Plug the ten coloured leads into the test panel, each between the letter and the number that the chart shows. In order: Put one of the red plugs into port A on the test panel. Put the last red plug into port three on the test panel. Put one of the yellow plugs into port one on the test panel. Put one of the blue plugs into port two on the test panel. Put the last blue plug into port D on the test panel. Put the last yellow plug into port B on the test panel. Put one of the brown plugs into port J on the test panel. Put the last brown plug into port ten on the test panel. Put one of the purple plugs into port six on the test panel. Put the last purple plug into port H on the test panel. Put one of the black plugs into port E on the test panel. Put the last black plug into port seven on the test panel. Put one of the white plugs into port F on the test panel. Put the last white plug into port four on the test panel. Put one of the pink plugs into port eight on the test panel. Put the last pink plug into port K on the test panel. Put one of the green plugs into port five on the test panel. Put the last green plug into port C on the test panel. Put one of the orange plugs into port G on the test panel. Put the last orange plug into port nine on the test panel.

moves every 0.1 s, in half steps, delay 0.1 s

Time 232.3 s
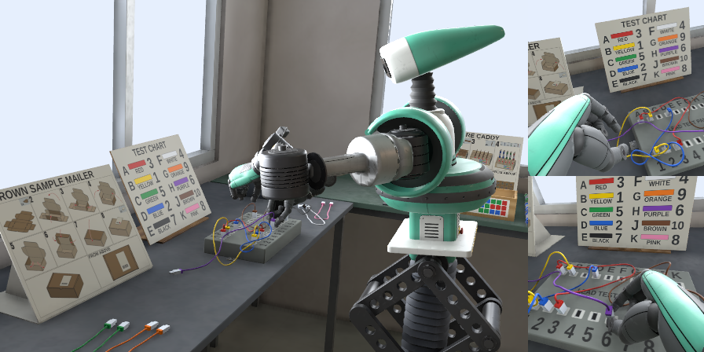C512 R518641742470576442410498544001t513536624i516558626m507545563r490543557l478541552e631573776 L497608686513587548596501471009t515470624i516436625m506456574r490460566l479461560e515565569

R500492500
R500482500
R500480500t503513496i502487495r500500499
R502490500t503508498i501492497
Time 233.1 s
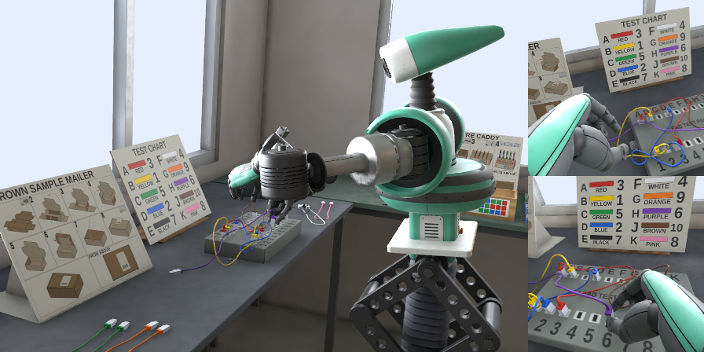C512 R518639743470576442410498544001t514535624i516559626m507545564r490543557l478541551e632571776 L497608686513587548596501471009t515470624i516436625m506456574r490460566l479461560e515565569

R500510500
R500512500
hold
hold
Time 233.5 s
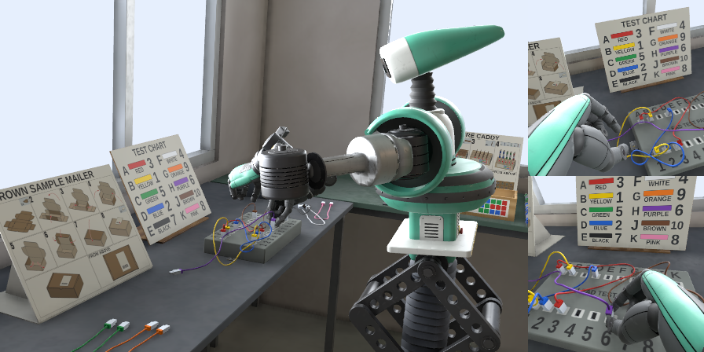C512 R518641743470576442410498544001t514535624i516559626m507545565r490542557l478541552e632572776 L497608686513587548596501471009t515470624i516436625m506456574r490460566l479461560e515565569

Rt501508498i501492497
Rt501507498
Rt501508498i501491497r500500501l501500501
Rt502513496i502487496
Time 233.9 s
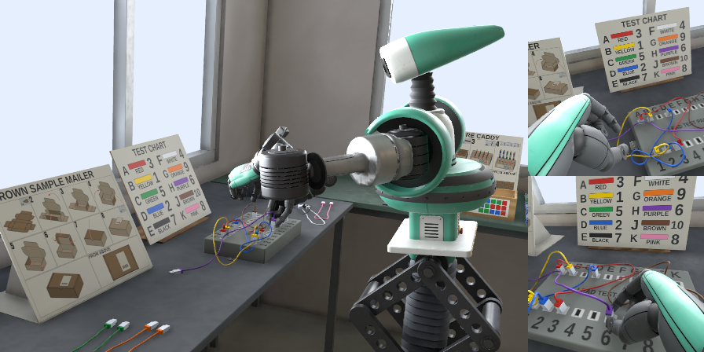C512 R518641743470576442410498544001t514535624i516558626m507545565r490542557l478541552e631572776 L497608686513587548596501471009t515470624i516436625m506456574r490460566l479461560e515565569

Rt502515495i502485495m500500499r500500499l500500499
R498504500
R496508500m500500498r500501498l500501499
R496512498t502516495i502484494
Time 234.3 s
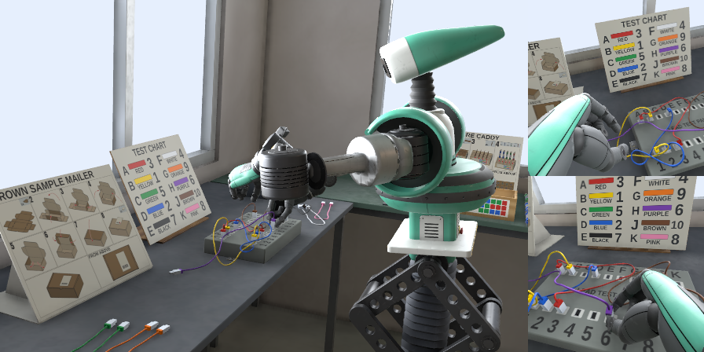C512 R518641743470576442410498544001t514535624i516558626m507545564r490542557l478541552e631573776 L497608686513587548596501471009t515470624i516436625m506456574r490460566l479461560e515565569

R498516500t503519493i503481492
R500518500t503523491i504478490
R500520500t502526490i504476489
R500522500t502528487i505474487l500500499
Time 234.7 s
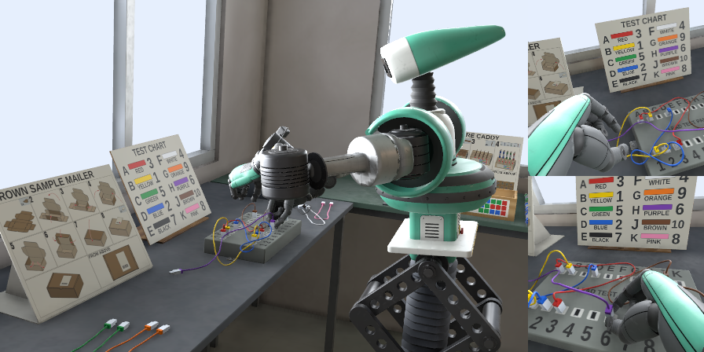C512 R518642743470576442410498544001t515535624i516557625m507545563r490543556l478542551e631574775 L498608686513587548596502471009t515470624i516436625m506456574r490460566l479461560e515565569

R500524500t503531486i506471486
R500522498t502531486
R500518498t503530487i505470485
hold
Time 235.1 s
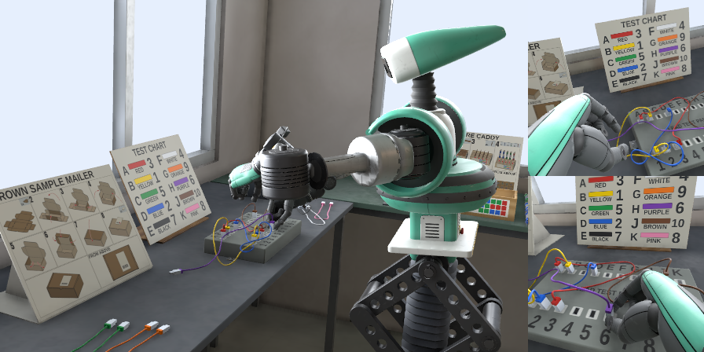C512 R518643743470576442410497544000t516536624i516558626m507545563r490543556l478542551e631574775 L498608686513587548596502471009t515470624i516436625m506456574r490460566l479461560e515565569

hold
R500508498t501517494i503482493
R500498498t500502500i500498500
Rt499499500i499500500
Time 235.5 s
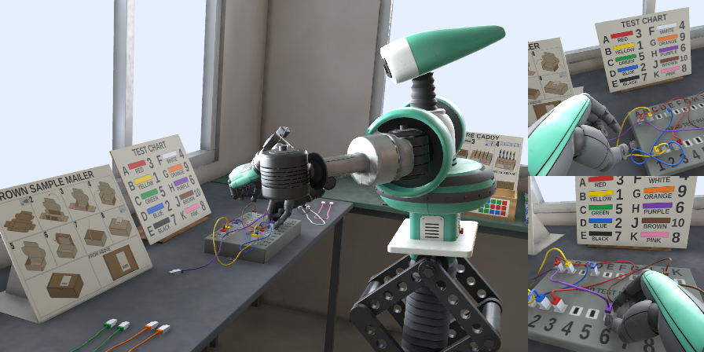C512 R518643743470576442410498544000t516536624i517558626m507545563r490543556l478542551e631574775 L497608686513587548596502471009t515470624i516436625m506456574r490460566l479461560e515565569

R498498498t500499500i499501500
Rt500498499i499502499
R500498500502500500500t501498499i500502499
R498492498508500497500t500495500i499505499m500500502r500499502l500499501 L500500500
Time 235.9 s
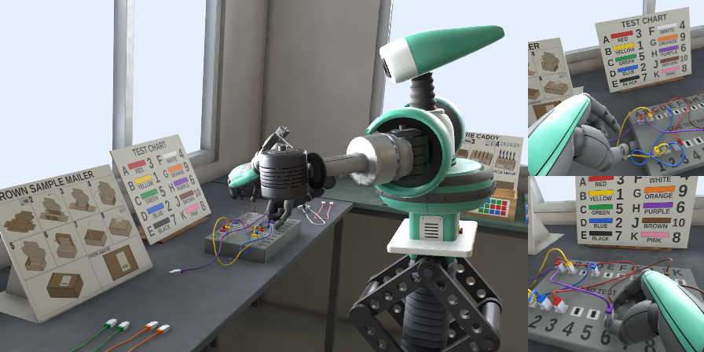C512 R518643742470576442410498544004t515533624i516560626m507545563r490543556l478542551e631574775 L497608686513587548596501471009t515470624i516436625m506456574r490460566l479461560e515565569

R497482496517500492500i499504500m500499507r500498506l501498505
R495472493526500485500t499498501i499502500m499500505r500499504l501498504
R495466493530500484500m499500503r500497504l501499506
R495470493528500485500m500498504r500498504
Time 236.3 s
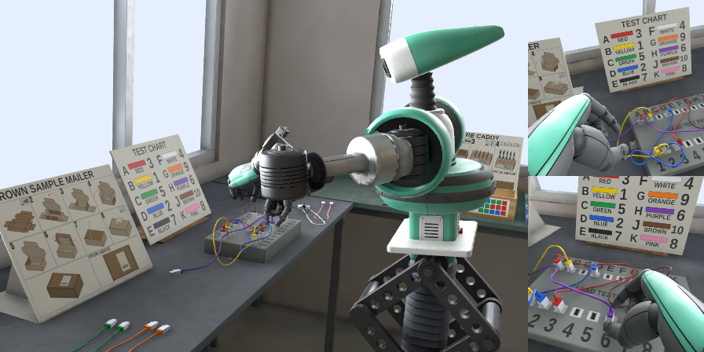C512 R517640742475583451410498544010t515529624i515565626m507544568r490542561l478540554e630574776 L497608686513587548596501471009t515470624i516436625m506456574r490460566l479461560e515565569

R497478496520500488500m500498504l500499504
R498488498511500493500m500499504l500500502
R500494500r500500502
Rm500501502
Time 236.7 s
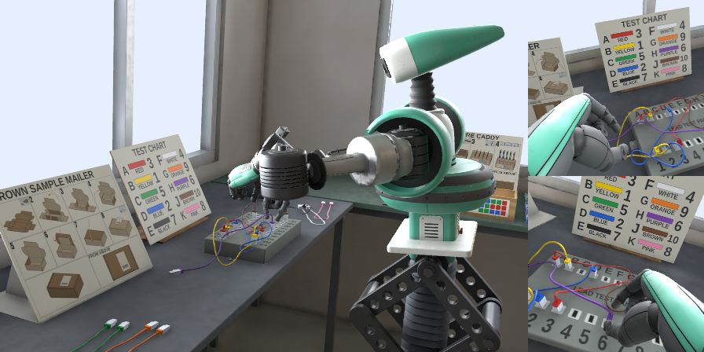C512 R517636742481592464410499544008t515530625i515564625m506542572r490540564l478539559e628574776 L497608686513587548596501471009t515470624i516436625m506456574r490460566l479461560e515565569

Rr500501501
Rt500504500i500497500m500501502
R500502500t500506500i501495500
R502504498t500506500i501495500
Rt500506500i501494500
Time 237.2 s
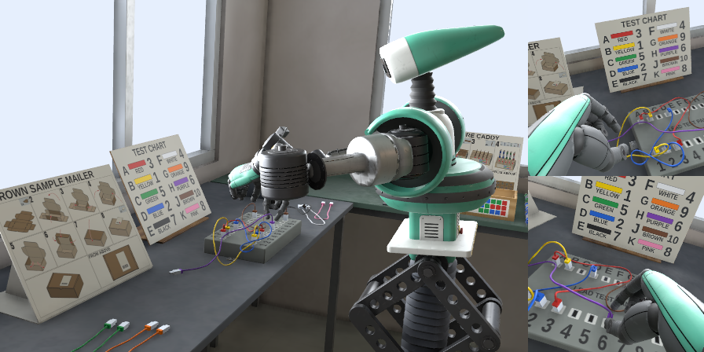C512 R517636742481591464410499544003t515534625i516561626m506543574r490540566l478540559e628574776 L497608686513587548596501471009t515470624i516436625m506456574r490460566l479461560e515565569

Rt500505500i500495500
Rt500505500i500495500
Rt500505500i500494500
R500504500t500506500i501494500
